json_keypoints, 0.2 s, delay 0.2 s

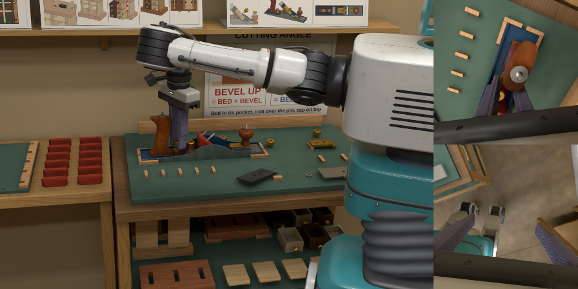R 269 -200 302, 0 0 -100, 0 -100 0, 128. L 292 601 60, -1 0 -100, 55 83 0, 23. Base. Camera -977 162 682, 88 23 -42, 27 -96 4
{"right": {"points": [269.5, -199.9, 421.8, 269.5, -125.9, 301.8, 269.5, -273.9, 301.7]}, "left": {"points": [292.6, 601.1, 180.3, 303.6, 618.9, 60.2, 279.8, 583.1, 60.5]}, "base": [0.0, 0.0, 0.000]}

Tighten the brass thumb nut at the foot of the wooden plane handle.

{"right": {"points": [269.4, -200.1, 421.8, 269.4, -126.0, 301.8, 269.4, -274.0, 301.8]}, "left": {"points": [289.7, 599.7, 180.3, 307.7, 604.7, 60.3, 272.1, 594.6, 60.3]}, "base": [0.1, 0.0, 0.000]}
